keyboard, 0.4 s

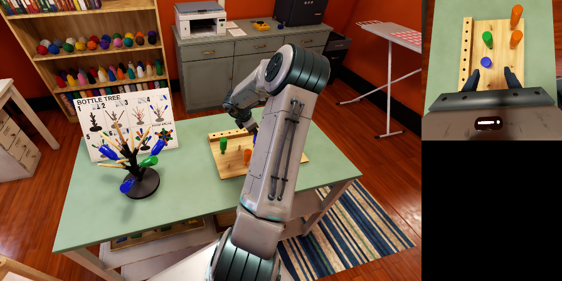R 190 622 679, 48 84 24, 34 7 -94, 56. Base. Head -28 46. Camera 788, 0 71 70, 100 0 0

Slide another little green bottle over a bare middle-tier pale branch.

> d74 f23 w38 k1 q5 l7
